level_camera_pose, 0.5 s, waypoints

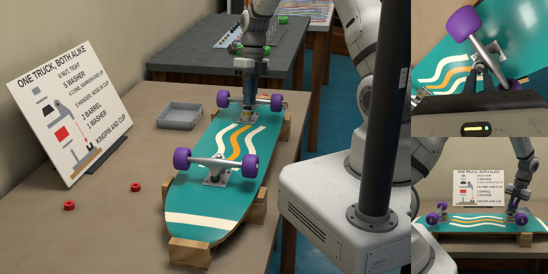R 113 533 1374, -8 97 -24, 71 23 67, 13. Base. Camera 1489, -1 43 90, 100 3 0
R528633593492597476571523567013 B500500500

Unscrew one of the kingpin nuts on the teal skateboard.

R528633593492597476571522566028
